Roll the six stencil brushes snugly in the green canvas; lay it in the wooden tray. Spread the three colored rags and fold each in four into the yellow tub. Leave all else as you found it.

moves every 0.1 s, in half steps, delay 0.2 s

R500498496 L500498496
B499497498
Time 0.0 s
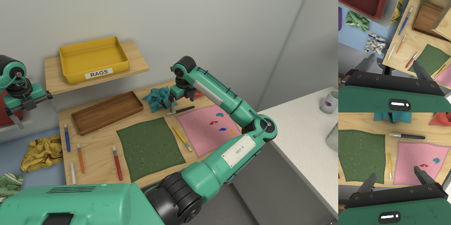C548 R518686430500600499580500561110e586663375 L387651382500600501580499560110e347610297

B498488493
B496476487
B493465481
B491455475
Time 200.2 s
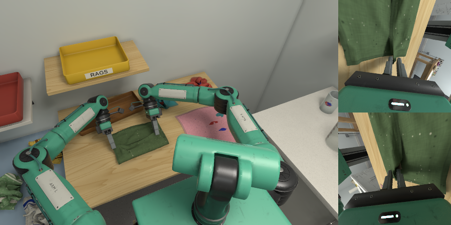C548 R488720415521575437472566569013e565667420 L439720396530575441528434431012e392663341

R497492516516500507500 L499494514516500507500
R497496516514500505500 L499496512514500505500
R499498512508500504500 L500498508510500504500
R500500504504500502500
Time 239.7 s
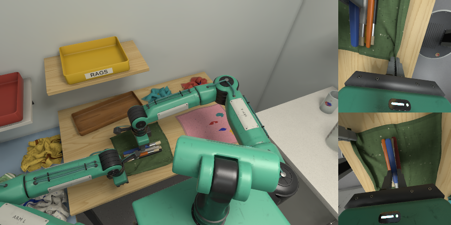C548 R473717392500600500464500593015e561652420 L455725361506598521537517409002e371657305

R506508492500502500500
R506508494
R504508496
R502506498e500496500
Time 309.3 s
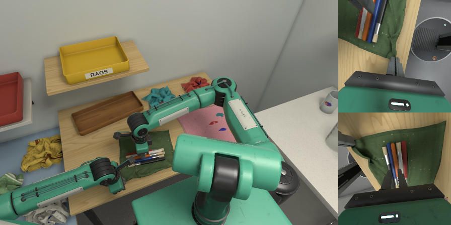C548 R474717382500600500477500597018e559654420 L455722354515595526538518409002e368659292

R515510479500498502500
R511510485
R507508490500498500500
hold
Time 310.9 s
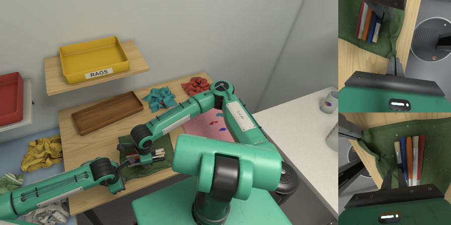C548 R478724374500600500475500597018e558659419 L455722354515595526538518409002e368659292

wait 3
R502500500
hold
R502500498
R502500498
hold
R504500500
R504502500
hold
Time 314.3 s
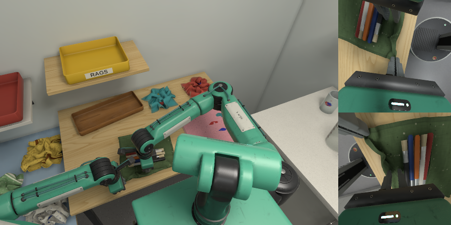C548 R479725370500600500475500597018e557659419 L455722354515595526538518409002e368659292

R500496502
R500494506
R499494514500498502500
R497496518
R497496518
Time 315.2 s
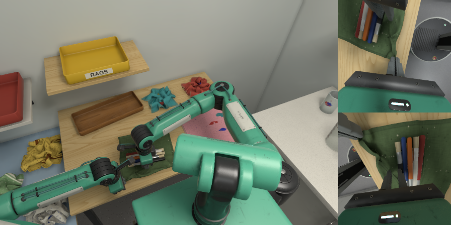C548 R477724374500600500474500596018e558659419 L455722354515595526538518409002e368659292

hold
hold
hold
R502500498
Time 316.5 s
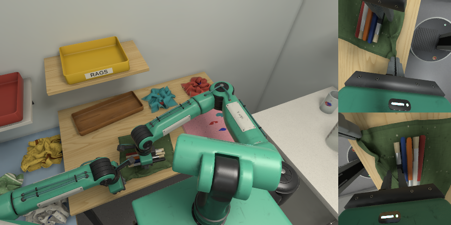C548 R478725374500600500474500596018e558660419 L455722354515595526538518409002e368659292

R506500492
R506500492
R504500492
R504500490
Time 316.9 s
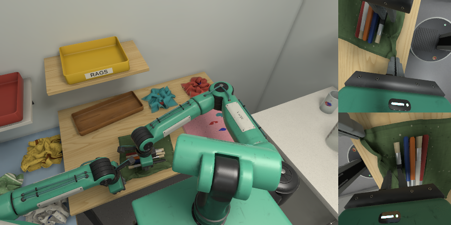C548 R478725372500600500474500596018e558660419 L455722354515595526538518409002e368659292

R505500490
hold
R504500496
hold
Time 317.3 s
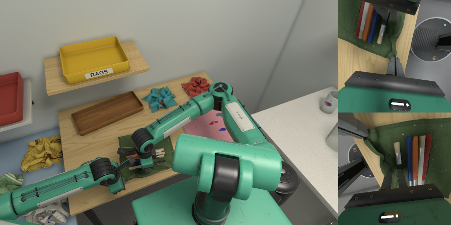C548 R478725371500600500474500596018e557660419 L455722354515595526538518409002e368659292

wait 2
R502488500500500500540
R500476502498502500540
R494470508498502500540
R491472514498502500524
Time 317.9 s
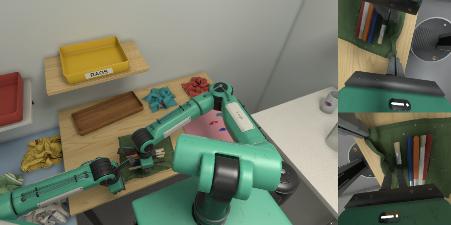C548 R479725370500600500474500596020e557660419 L455722354515595526538518409002e368659292

R483476523500502502500
R478480531500504504500
R476488533498502504500
R476494535498502504500
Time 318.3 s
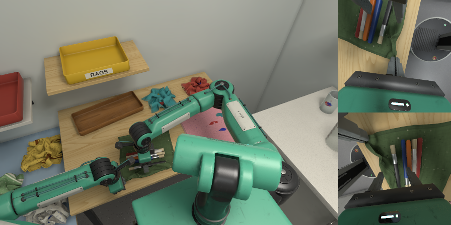C548 R476719374499600499475501597066e557657419 L455722354515595526538518409002e368659292

R478498533
R481502529
R489504523
R493504516
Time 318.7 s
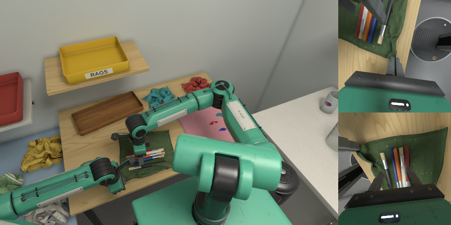C548 R470718381497600498477501597066e557657419 L455722354515595526538518409002e368659292

hold
hold
hold
R502498500
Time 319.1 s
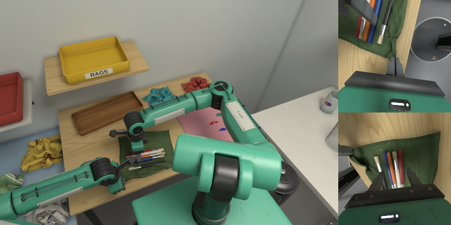C548 R468719385497600498477501597066e556658419 L455722354515595526538518409002e368659292

hold
R502504500
R504512498502500500500
R504518498
R502524500502500498500
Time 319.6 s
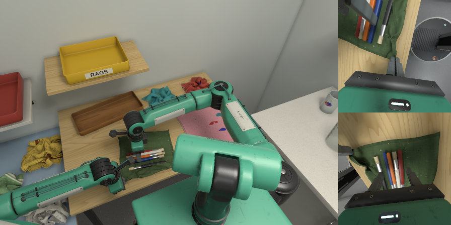C548 R468719385497600498477501597066e556658419 L455722354515595526538518409002e368659292

R502524500
R504522500
R504516500
R502510500502500500500
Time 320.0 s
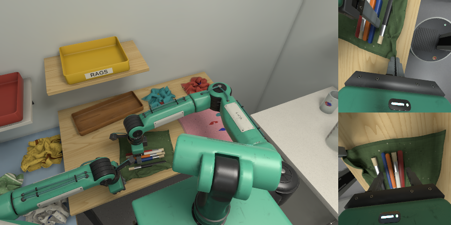C548 R468724385498600499477500597066e556661419 L455722354515595526538518409002e368659292

R502506498
hold
hold
hold
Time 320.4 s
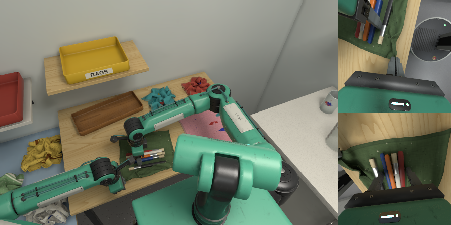C548 R468727385498600500477499597066e555662418 L455722354515595526538518409002e368659292

R502498500500500500493
hold
R502498500500500500493
hold
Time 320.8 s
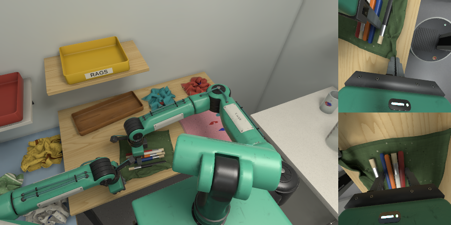C548 R468727385498600500477499597059e555662418 L455722354515595526538518409002e368659292

R504498498500500500493
hold
R502498498500500500494
R502498500
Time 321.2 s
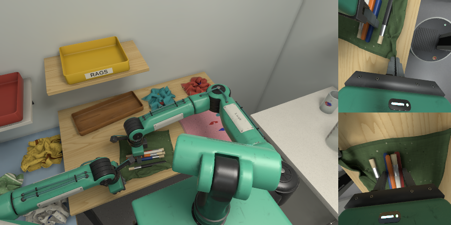C548 R468727385499600500477500597045e555662418 L455722354515595526538518409002e368659292

hold
hold
R502498498500500500505
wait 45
R504498500500500500510
R504498500500500500506
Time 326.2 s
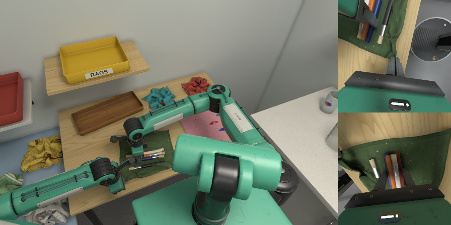C548 R468727385499600500477500597045e555662418 L455722354515595526538518409002e368659292

hold
hold
hold
hold
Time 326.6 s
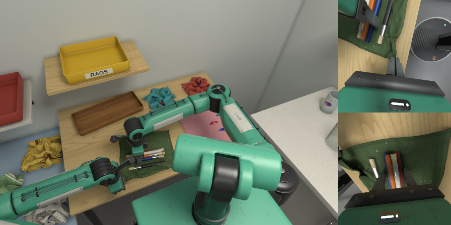C548 R468727385499600500477500597051e555662418 L455722354515595526538518409002e368659292

hold
hold
R502494498
R502488498
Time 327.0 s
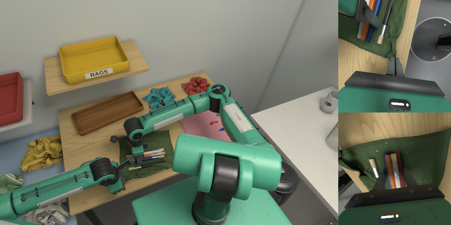C548 R468727385499600500477500597051e555662418 L455722354515595526538518409002e368659292

R502480500
R502474500
R502472498
R502474498
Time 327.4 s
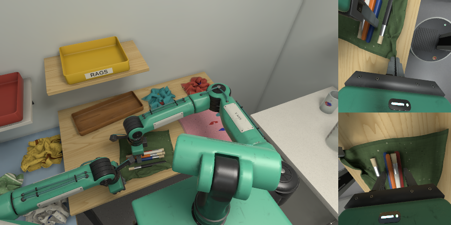C548 R468724385499600500477500597051e555661418 L455722354515595526538518409002e368659292

R504478500
R504482500
R502488498
hold
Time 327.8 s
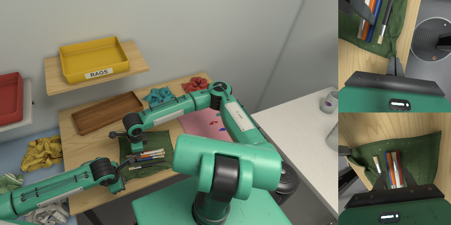C548 R468719385499600500477500597051e555659419 L455722354515595526538518409002e368659292

hold
R502498500
hold
R504498498500500502493
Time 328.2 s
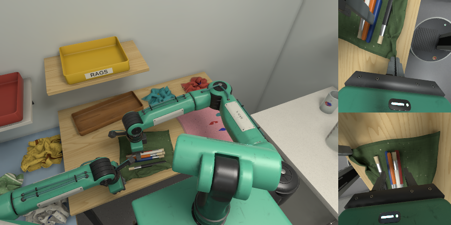C548 R468718385499600500477500597051e555658419 L455722354515595526538518409002e368659292

R508496492500498502500
R511494485500498500493
R515494479500498500500
R517494475500498502493
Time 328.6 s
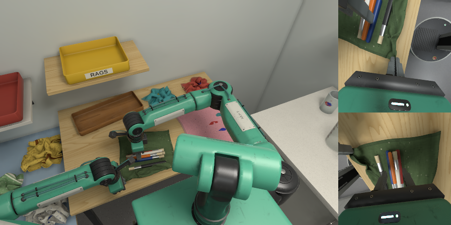C548 R469718384498600500476500597036e556658419 L455722354515595526538518409002e368659292

R519496471
R518500469500498500493
R518504469
R517508471500498500497
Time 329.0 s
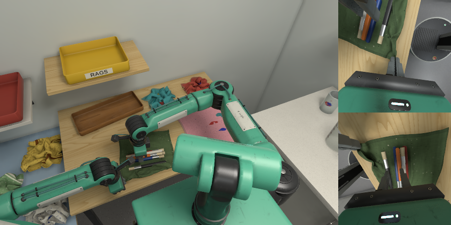C548 R472717379498600500475499597022e557658419 L455722354515595526538518409002e368659292

R511512481
R507514490
R504514496
R502512498
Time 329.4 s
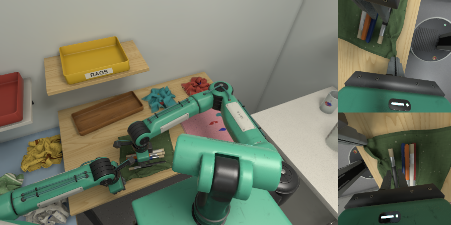C548 R474720374498600500474499596019e557659419 L455722354515595526538518409002e368659292

R502508500
hold
hold
hold
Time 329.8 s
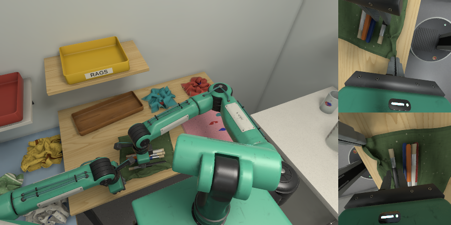C548 R474722374498600500474499597019e557661419 L455722354515595526538518409002e368659292

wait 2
R502502498
R502506498
R502510498
R502512500498500500500
R502514500
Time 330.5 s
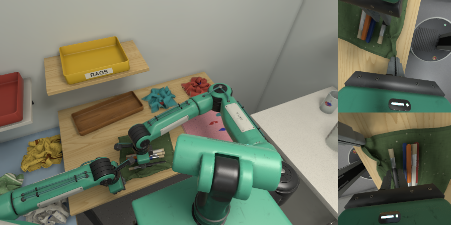C548 R474723374498600500474499597019e556662419 L455722354515595526538518409002e368659292

R504512498
R504510498
R502506498
hold
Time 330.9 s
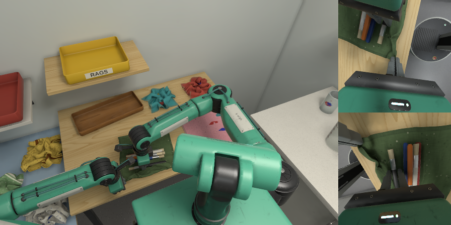C548 R474726374498600499474500597019e557664419 L455722354515595526538518409002e368659292

hold
hold
R502498500500500500494
hold
R502498500500500500494
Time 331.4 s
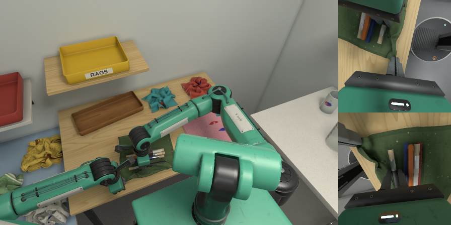C548 R474727374498600499474500597019e557664419 L455722354515595526538518409002e368659292

R504498498500500500495
hold
R502498500500500500495
hold
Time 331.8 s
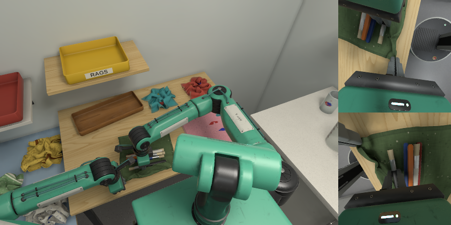C548 R474727374498600499474501597014e557664419 L455722354515595526538518409002e368659292

hold
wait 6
R502494498
R502488498
R502482500502502500500
